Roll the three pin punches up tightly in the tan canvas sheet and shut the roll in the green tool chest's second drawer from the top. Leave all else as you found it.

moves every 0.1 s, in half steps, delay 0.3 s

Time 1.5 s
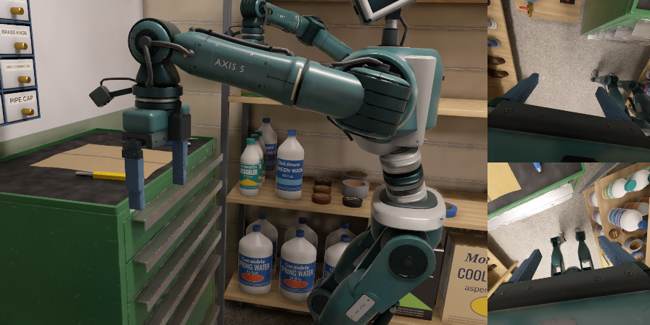C516 R511527560499600500536500593110e561485615 L473555392499600500534500594110e546517384

hold
L497500503
L490502518502504501500
L477506541504512501500
L466510569507518501500
L457512598509524502500
L451510622510530501500
L451506643511536502500
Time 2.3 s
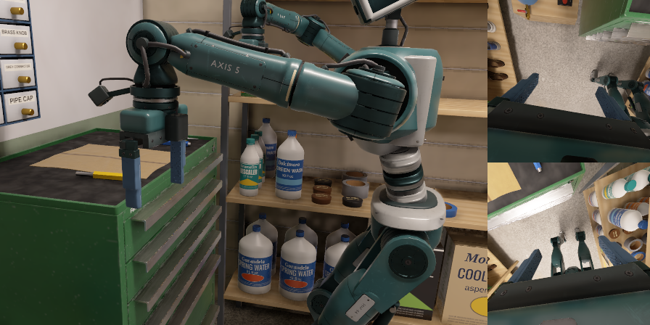C516 R511527560499600500536500593110e561485615 L470556398499600502539498592110e541519386

L456502659513540503500
L467498668514540505500e422520559
L478492670514540505500
L491488665512540505500
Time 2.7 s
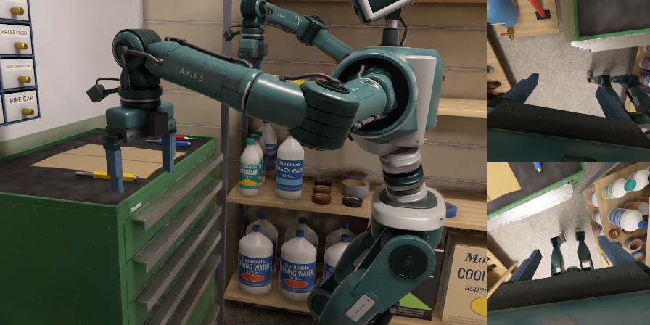C516 R511527560500600500536500593110e561485615 L459558424499599510560493580110e524526395

L503486654510538504500
L509484635510532504500
L513484610510526504500
L514488581507520504500
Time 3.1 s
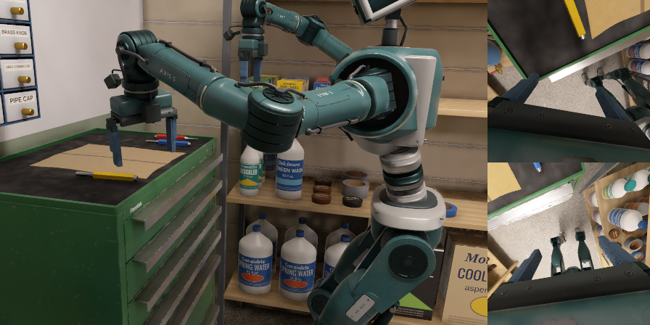C516 R511527560499600500536500593110e561485615 L455556460500598519580489558110e509529409

L510492552504514501500
L504496525502506501500
hold
hold
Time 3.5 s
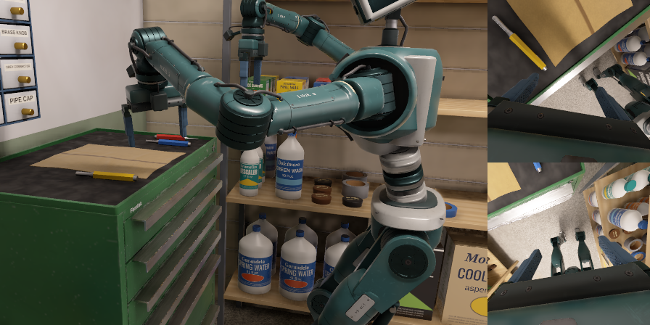C516 R511527560500600500536500593110e561485615 L457553481502597524590488542110e502530419

hold
hold
hold
B503504502
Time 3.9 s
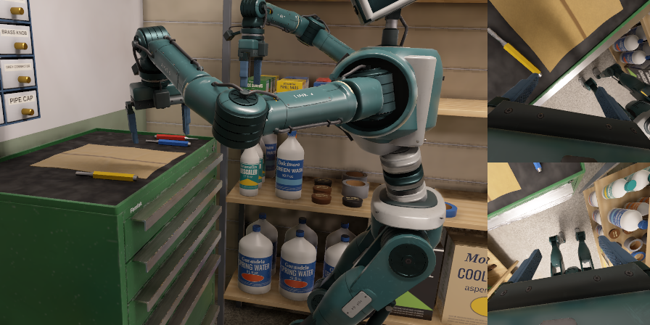C516 R511527560500600500536500593110e561485615 L457553483502597524590488541110e502530419

B507509505
B513516508
B517522511
B521527513
B524531515
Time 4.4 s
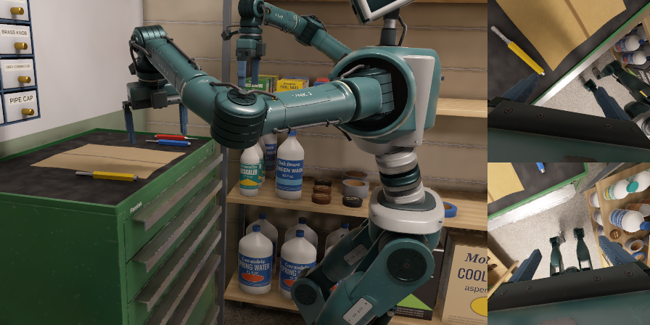C516 R507527557499600500535501594110e556485612 L454553479501597524590488542110e500530416

L500500500 B526534516
B528536518
B529536518
B528536518
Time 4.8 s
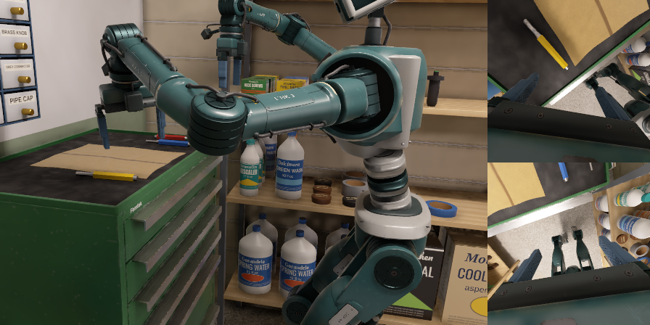C516 R491527545499600500531501595110e538485601 L441553464500597524588488546110e490530403

B527535517
B525532516
B522528515
B518524512
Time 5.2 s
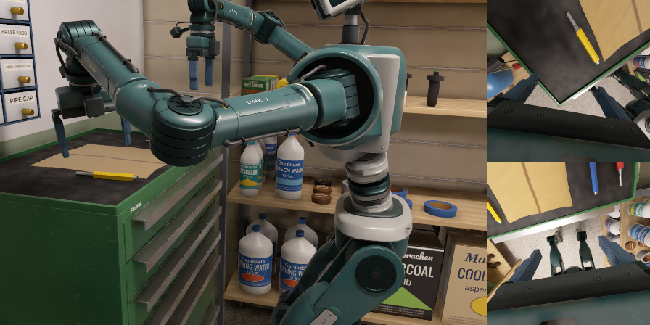C516 R473527528500600500525500597110e517485588 L427553445499597524585488550110e479530387

B514519509
B510512506
B505506503
hold
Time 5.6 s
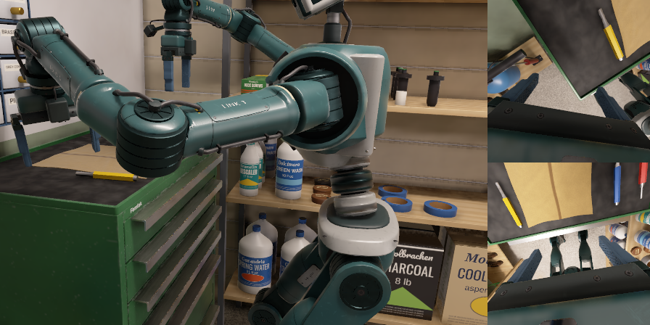C516 R461527516500600500522500598110e503485577 L419553432498597525584488554110e472530375

hold
hold
hold
R491530537500500494460 L509510532494482498460
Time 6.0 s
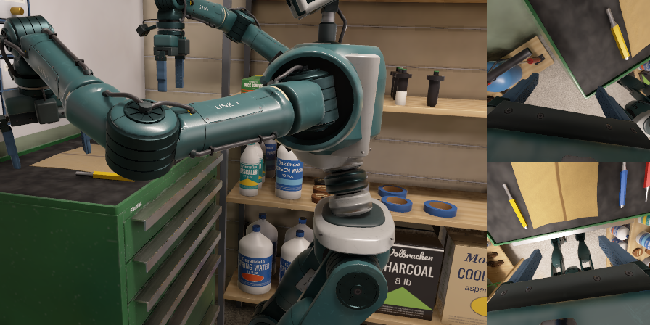C516 R459527515500600500521500598110e501485576 L418553430498597524583488554110e471530374

R485560575498498487460 L521520564490462496460
R482576596496498486460 L525526583487454494460
R482574593496498486461 L525526581487454494465
R483572589499498486500e515544537 L526524576488456495500e471488549
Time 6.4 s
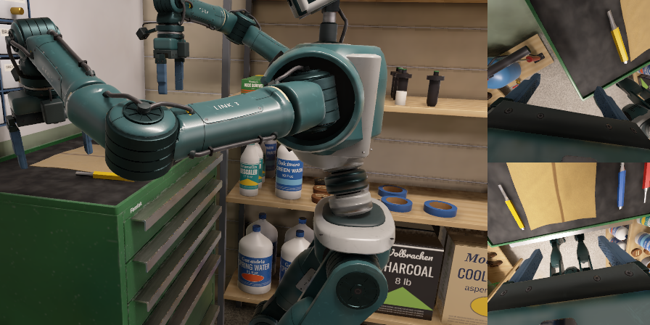C516 R458533522504600499521500598098e501490580 L419555436497598521575489565095e469531377

R483572589499498486500e513540530 L526524576490456494500e471484551
R483572592498498487500e510540525 L526524579490454494500e470482559
R483572592496498486500e507542519 L526526579487454494500e472484566
R483572592498498485500e501540511 L525524578487454494500e475488574
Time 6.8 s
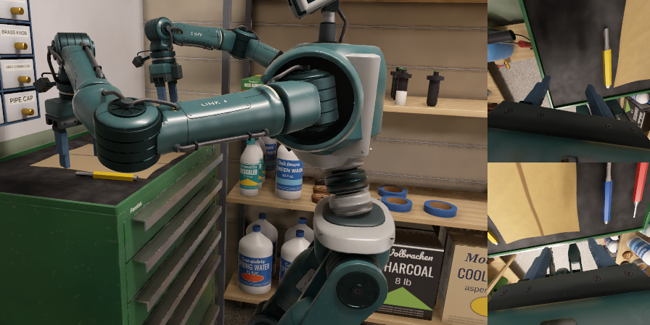C516 R453548541514599497519500598062e504500589 L424560453496599511550493586060e463530387

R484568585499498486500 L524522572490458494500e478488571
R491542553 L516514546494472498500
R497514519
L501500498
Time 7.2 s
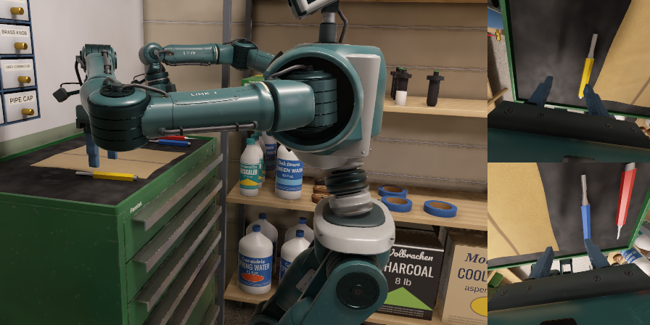C516 R449564560525597495518500598059e504508592 L429565470500600501519499598060e457527402

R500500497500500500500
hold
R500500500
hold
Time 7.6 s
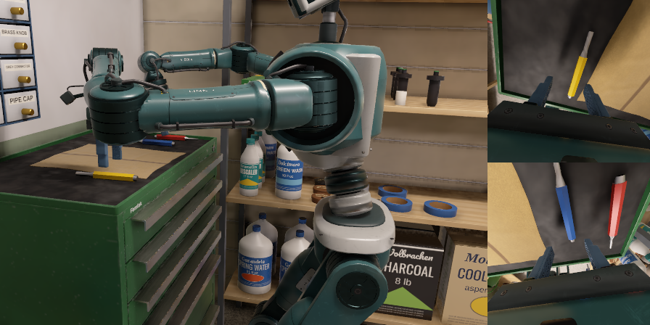C516 R449565563525597495518500598059e504509592 L430566472500600500514500599060e456527404

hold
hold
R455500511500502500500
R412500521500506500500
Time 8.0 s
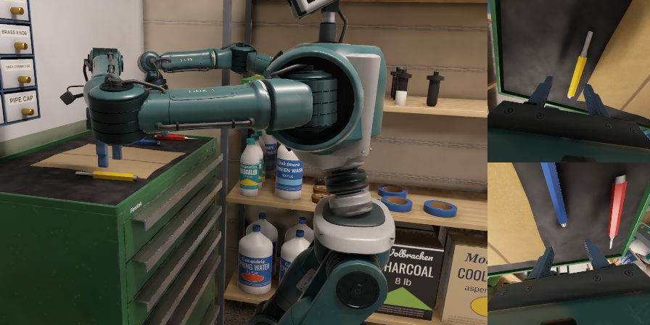C516 R449565563525597495518500598059e504509592 L430566472500600500514500599060e456527404

R425502516
hold
R497500503
hold
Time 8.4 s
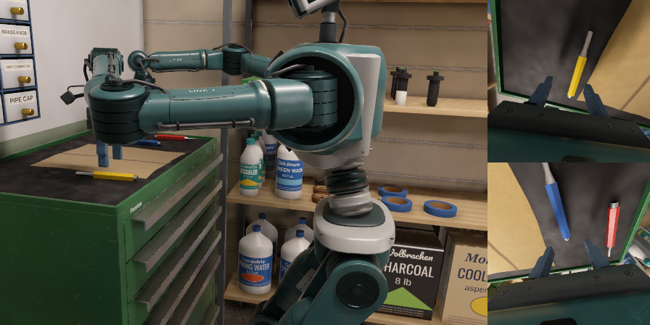C516 R436565565526596494520500598059e496511583 L430566472500600500514500599060e456527404

R497500500
hold
R489506501500500500485 L500506506500500500469
R463526505 L500526521500502500500
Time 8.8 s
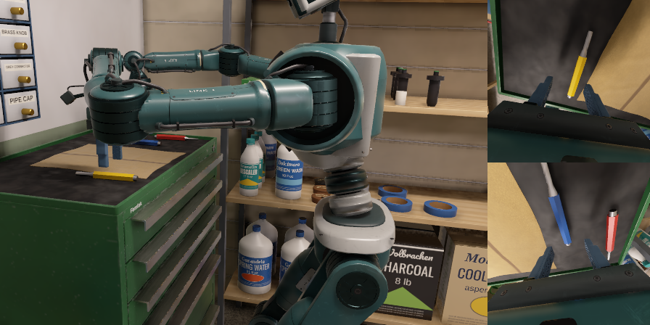C516 R436565566525597495520500598059e495511583 L430566472500600500514500599060e456527404

R449544506 L499542528
R461552505 L498546520
R479548503 L499538507500502500500
R493544502 L502536501
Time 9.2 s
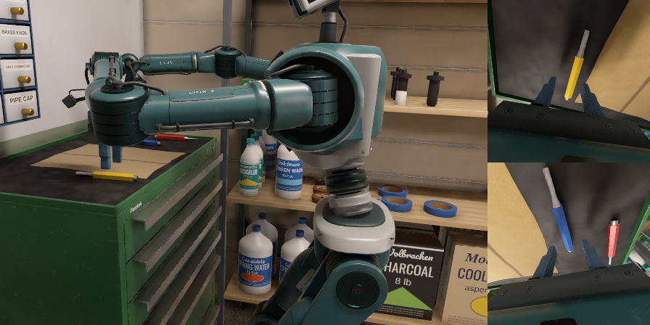C516 R430570566525597494520500598044e490515576 L430571475500600500515500599038e456529407

R497538500 L500530500
hold
R499538502 L496512502
hold
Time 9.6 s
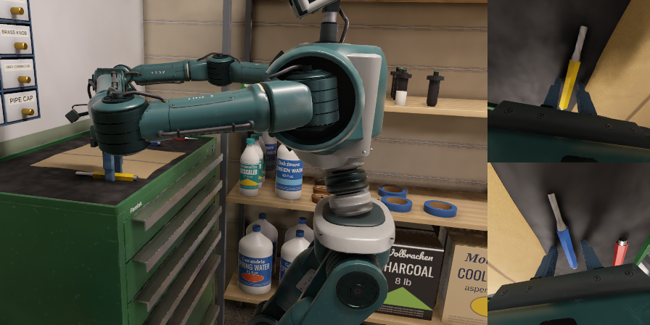C516 R427575567524597495520500598044e487518572 L430577476500600500516500599029e456532407

hold
R500518500500500497460 L496506502498500499471
R501502498500500497460 L496500502
R501500498500500497460 L496498499
R501498498
